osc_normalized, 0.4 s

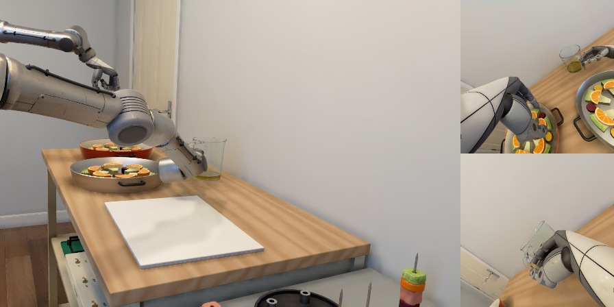R 775 268 101, 8 100 -5, 100 -8 1, 5, tips 17 42 133, 25 62 134, 6 64 134, -11 64 131. L 563 538 271, 0 0 -100, -100 0 0, 24, tips 14 -23 134, 16 -79 136, 7 -47 80, -11 -43 71. Base. Camera 187 -1065 385, 49 85 -19, 87 -49 7

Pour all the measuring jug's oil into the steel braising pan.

[-0.057, 0.027, 0.274, 0.003, -0.292, -0.038, 1.00, -0.003, 0.006, -0.001, -0.006, -0.018, -0.006, 0.000, 0.000, 0.000, 0.000, 0.000, 0.000, 0.000, 0.000, 0.000, 0.000, 0.000, 0.000, 0.54, 0.000, 0.000, 0.000, 0.000, 0.000, 0.000, 0.000, 0.000, 0.000, 0.000, 0.000, 0.000, 0.000, 0.000, 0.000]
